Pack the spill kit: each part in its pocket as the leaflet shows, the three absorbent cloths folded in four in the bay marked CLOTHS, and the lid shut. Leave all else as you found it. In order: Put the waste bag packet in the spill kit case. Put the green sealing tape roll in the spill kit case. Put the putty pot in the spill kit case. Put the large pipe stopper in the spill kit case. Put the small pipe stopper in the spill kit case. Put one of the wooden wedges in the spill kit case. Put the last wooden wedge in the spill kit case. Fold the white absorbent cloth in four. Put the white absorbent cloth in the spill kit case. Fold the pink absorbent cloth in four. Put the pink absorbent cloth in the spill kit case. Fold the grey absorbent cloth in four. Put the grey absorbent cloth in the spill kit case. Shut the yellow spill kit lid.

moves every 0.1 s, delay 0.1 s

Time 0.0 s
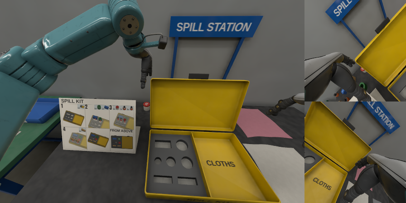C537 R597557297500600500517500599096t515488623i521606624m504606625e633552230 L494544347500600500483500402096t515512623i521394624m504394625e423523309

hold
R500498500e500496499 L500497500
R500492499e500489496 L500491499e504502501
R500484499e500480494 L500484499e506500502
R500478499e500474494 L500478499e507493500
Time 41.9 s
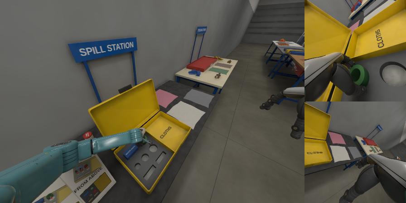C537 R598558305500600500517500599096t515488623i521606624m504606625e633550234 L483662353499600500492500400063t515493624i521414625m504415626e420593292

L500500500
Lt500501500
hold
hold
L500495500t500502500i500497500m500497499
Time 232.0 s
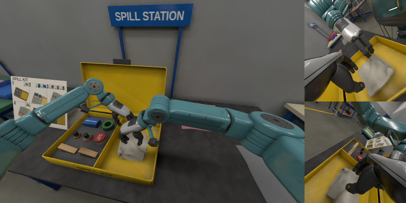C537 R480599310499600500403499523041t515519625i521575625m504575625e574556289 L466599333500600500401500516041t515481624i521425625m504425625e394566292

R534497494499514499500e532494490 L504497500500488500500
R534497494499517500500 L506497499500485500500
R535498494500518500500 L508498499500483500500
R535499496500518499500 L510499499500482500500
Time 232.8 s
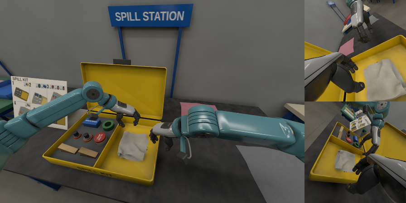C537 R510598307499600499425500566041t515519625i521575625m504575625e601555278 L472597333500600500404500471041t515481624i521425625m504425625e391565289

R536500505500518499500 L513500498500481500500
R536501505500518499500e521496482 L513500499500481500500
R536501505500518500500e519495482 L513500499500481500500
R536500505500518500500 L513499498500481500500
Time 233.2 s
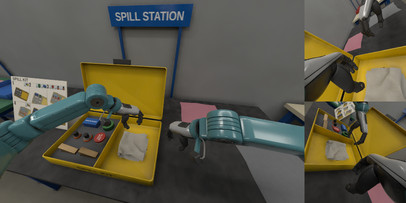C537 R526598309500600500445500583041t515519625i521575625m504575625e611554270 L478598332500600500416500446041t515481624i521425625m504425625e393567291

R536500505500518499500 L512500498500481500500
R535500506500518499500 L513500498500481500500
R531500506499518500500 L513500498500481500500
R526500507500518500500 L513500499500481500500
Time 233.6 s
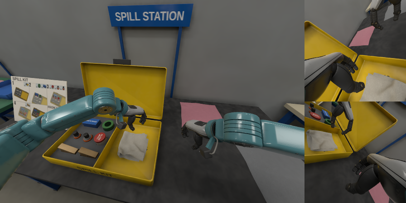C537 R541598311500600500469500595041t515519625i521575625m504575625e618554262 L483597331500600500435500424041t515481624i521425625m504425625e399569294

R520500508500518499500 L513500499500481500500
R515500509500517499500 L513500498500482500500
R509500511500516500500 L512500498501482500500
R505500511500515500500 L512500499500483500500
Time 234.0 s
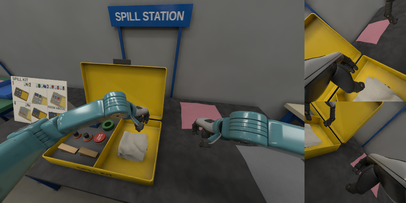C537 R551597314500600500495500600041t515519625i521575625m504575625e620554260 L489597331500600500458500409041t515481624i521425625m504425625e409572299

R502500510500513499500 L510500499500486500500
R501500508500510499500e492498510 L508500499500489500500
R501500505500507500500e495497506 L505500499500493500500
R500500503500504500500 L504500499500496501500
